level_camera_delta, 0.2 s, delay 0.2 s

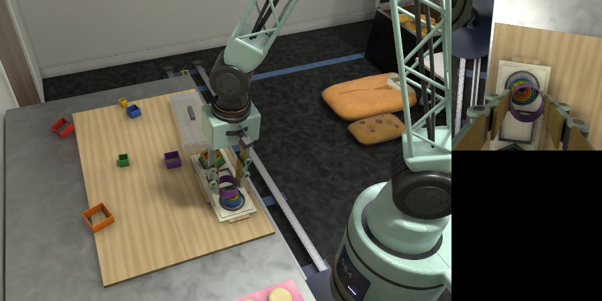R 14 822 760, -2 100 1, -93 -1 -36, 56. Base. Camera 925, 1 68 73, 100 -1 0

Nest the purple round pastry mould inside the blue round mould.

R512504495499500498494 B500500500
